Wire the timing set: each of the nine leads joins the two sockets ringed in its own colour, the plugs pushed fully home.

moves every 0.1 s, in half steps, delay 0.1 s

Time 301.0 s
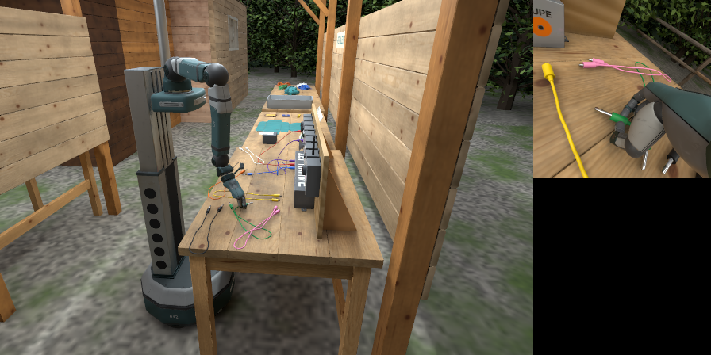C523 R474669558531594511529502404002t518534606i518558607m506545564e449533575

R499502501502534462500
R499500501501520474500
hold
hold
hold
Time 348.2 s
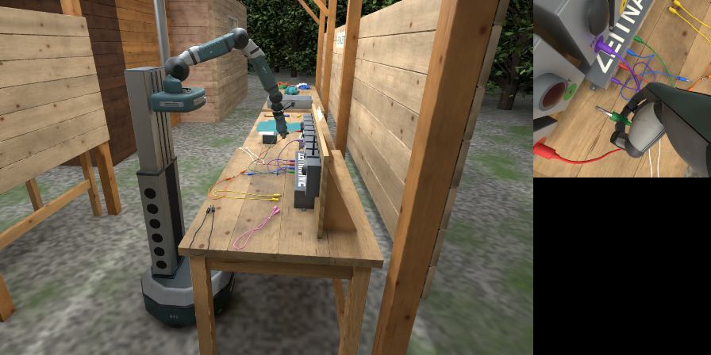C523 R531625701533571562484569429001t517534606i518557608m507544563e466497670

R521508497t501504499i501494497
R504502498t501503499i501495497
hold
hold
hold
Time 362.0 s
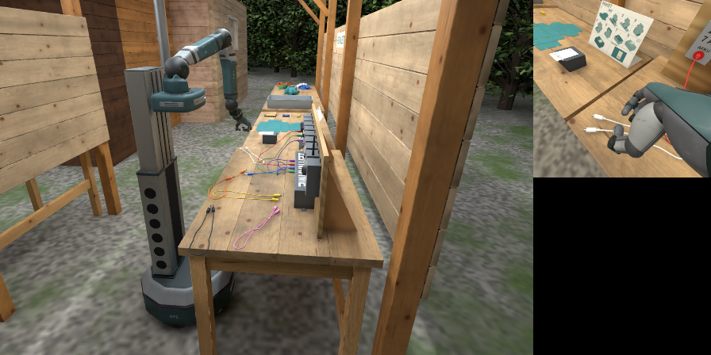C523 R460638746474591532592514536012t517528606i518566608m506544574e440500705

R501608562481436464500
R502588552485448468500
R502566537490462475500
R503536521495480488500
R502514507498492496500
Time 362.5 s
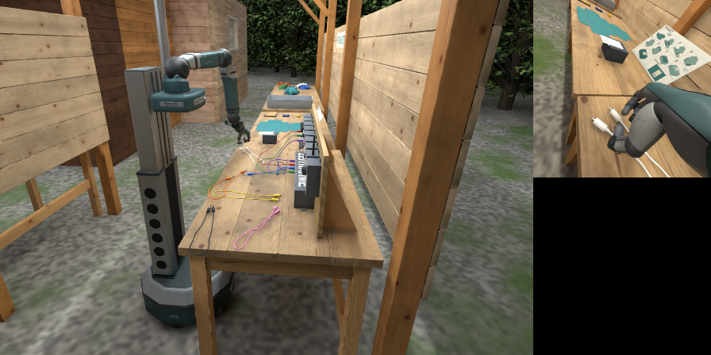C523 R461658757487598512572501570012t517528606i518566608m506544574e439520711

hold
hold
R490518505500498500500
R484536509500496500500
R481542512500496500500
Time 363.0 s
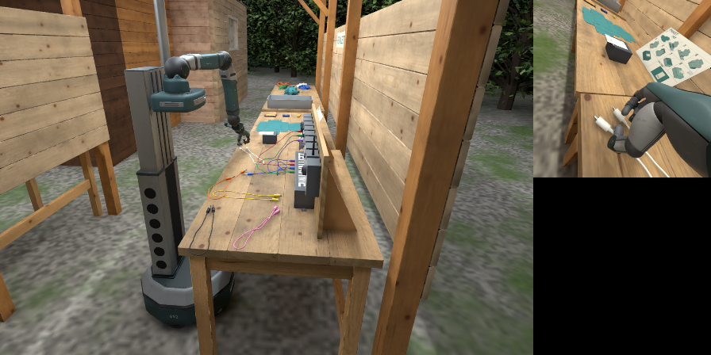C523 R459662757488599512570501571012t517528606i518566608m506544574e438524712

R486538509
R492534503
R496528502
hold
R500504500500500500500i499500500
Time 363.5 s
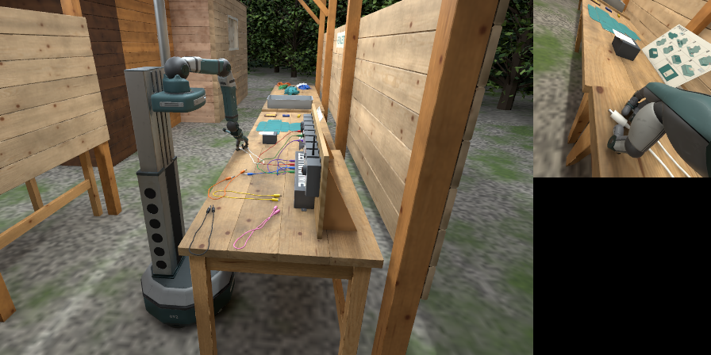C523 R457669759487598512569501572012t517528606i518566608m506544574e437532713

hold
Rt500505500i500495500
hold
Ri501495500
Ri501495500
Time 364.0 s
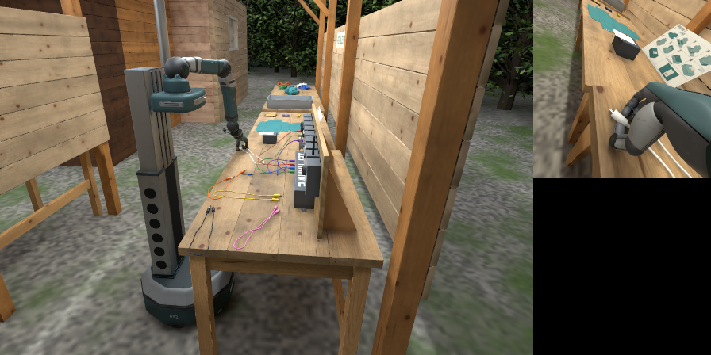C523 R457669759487598512569501572005t518533606i518561608m506544574e437532713

Rt500501500i500495500
Rt500498500i500499500
Rt500500499i500499499m500500499
Rt501503498i501497498m500500497
Rt501505498i501496498
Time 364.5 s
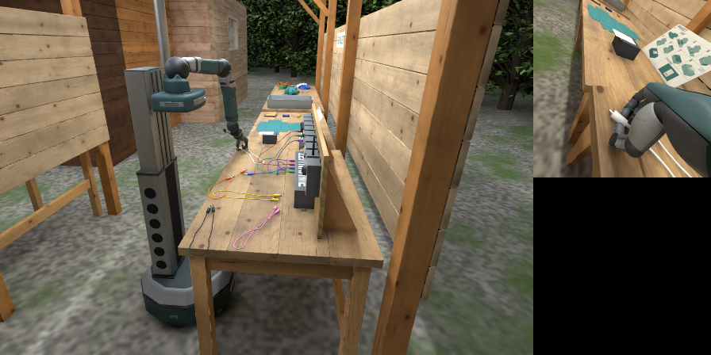C523 R457669759487598512569501572004t518532606i518559607m506544573e437532713

R500500500m500500497
Rt500505499i501494498m500500497
Rm500500497
Rt500505498m500500497
Rm500500497
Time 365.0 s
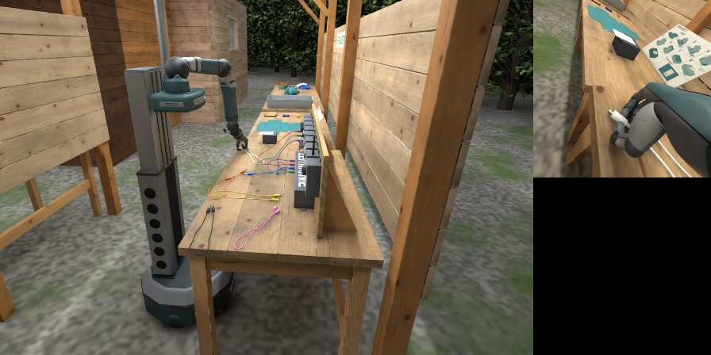C523 R457669759487598512569501572002t518534606i519558608m506544568e437532713

Rm500500497
R500500500504508504500t500504498m500500497
R499502499513522512500t500503499i500495498m500500497
R500502497524536518500i500496498m500501498
R500502497531542522500
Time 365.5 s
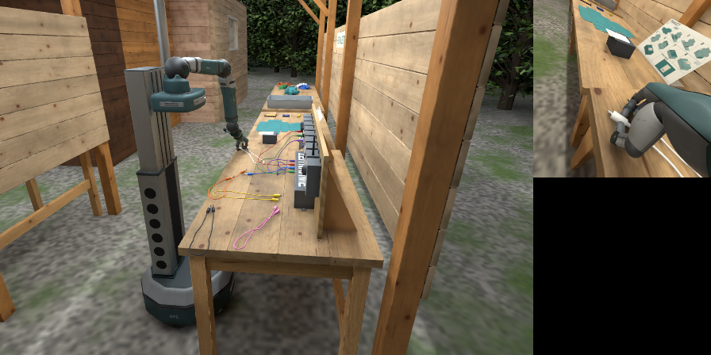C523 R457669759482595526581500559002t517534606i518558608m506544563e437533713

R500502497534542522500
R500502497534536519500
R500502497526524513500t501502499
R499502499513512506500
R500502500
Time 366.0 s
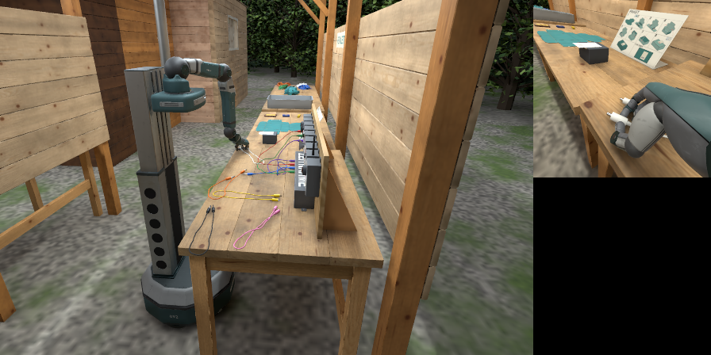C523 R457669760479585549592500540002t518534606i518558608m506545563e437538712

Rm500500501
hold
R500486500t501505498i501494497m500500501
R500460500t501509496i502490495
R500430500501500499500t501511495i502489494
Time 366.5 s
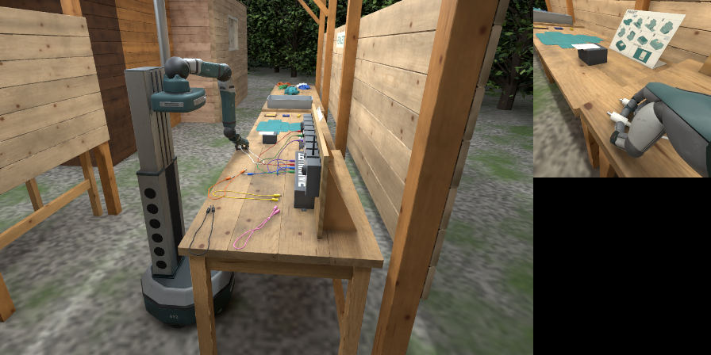C523 R457666760479585549592500539002t518534606i518557608m506545564e438535712

R499412499i502489494m500500499
R497398497
R496390496
R494384495t502511494
R493384496
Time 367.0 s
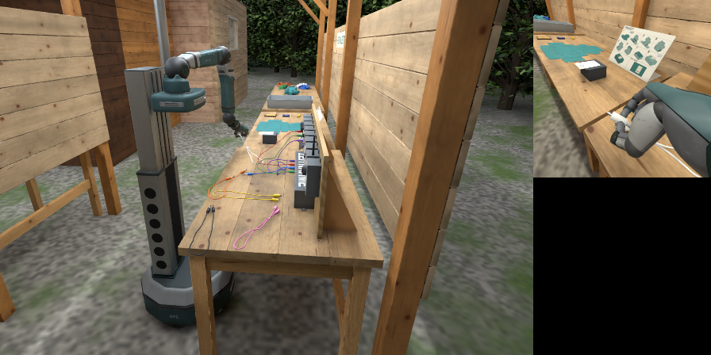C523 R456640759479585549592499540001t517534606i518557608m506545563e437509711

R493384496
R494384498
R498384496
R504386493501502501500
R510392477502508504500
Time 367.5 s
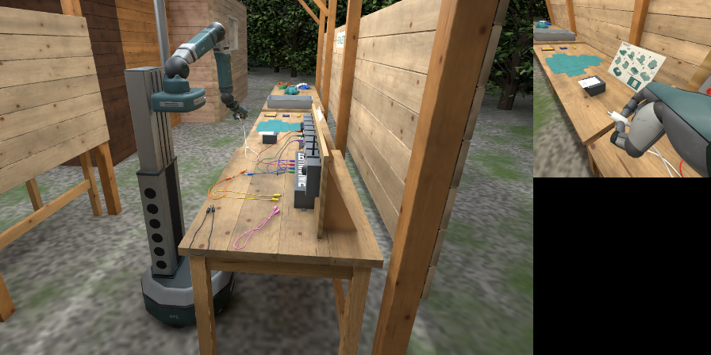C523 R456610757480585549592499539001t518535606i518557608m506545563e431481700

R517404454501514508500
R525432423499524513500
R534472399498534517500
R544508387500540518500
R554534388501544520500
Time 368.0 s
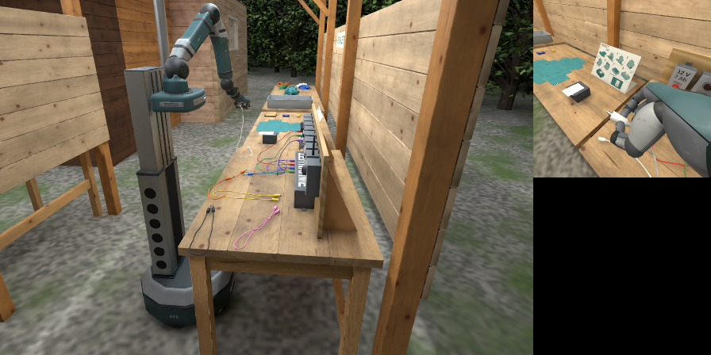C523 R463596737482582554598511517001t518535606i518557608m506545563e430467685

R560550390501546520500
R562554391500546518500
R561554389501546517500
R558554386503548518500
R555556383503550518500
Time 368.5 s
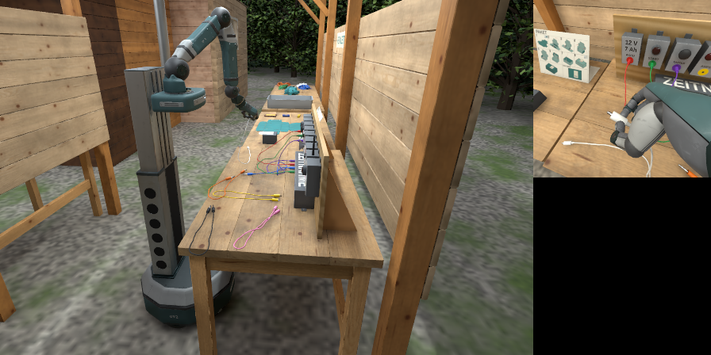C523 R479610708493578562592529473001t518535606i518557608m506545563e446473677

R551556382503550518500
R545556380504550517500
R539556377504550517500
R539556377504550517500
R542556380505550515500
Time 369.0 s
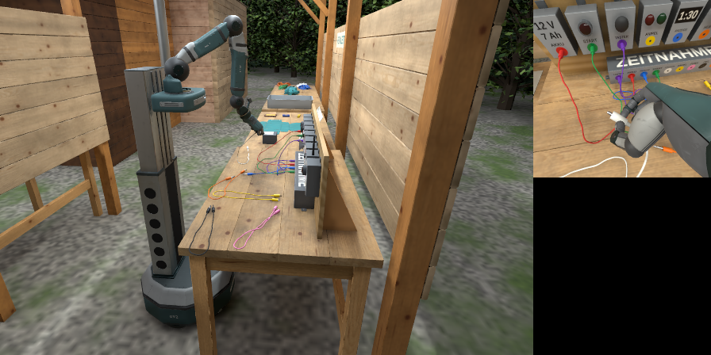C523 R489623680509576564567543439001t518535606i518557608m506545563e461483663

R547558381505552515500
R550558381505552515500
R548556382506550514500
R548556382506548514500
R548556382506548514500
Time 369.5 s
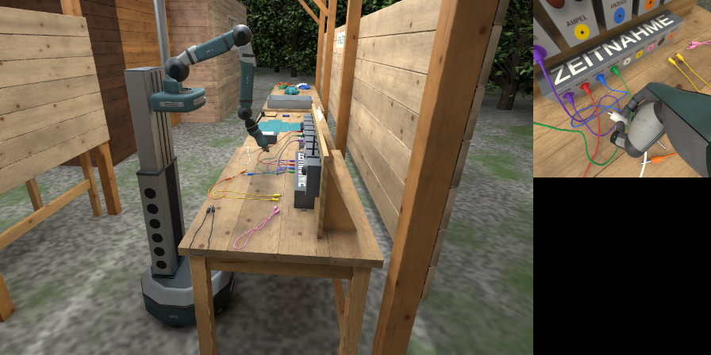C523 R502637652527574561528554421001t518535606i518557608m506545563e471495644

R548554382506548514500
R547552387508544512500
R545550393506540511500
R543550412506532508500
R543550439503522505500
